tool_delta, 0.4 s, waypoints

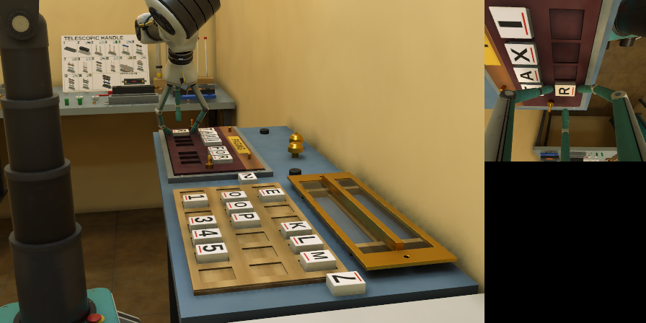R -166 324 1391, -8 91 40, -94 -20 26, 57, tips 0 -36 199, 30 18 199, -30 17 199. Base. Camera 360, 0 29 96, 100 0 0

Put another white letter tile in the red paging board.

R498498473500500501499t500502500i497497500m504497499 B500499500
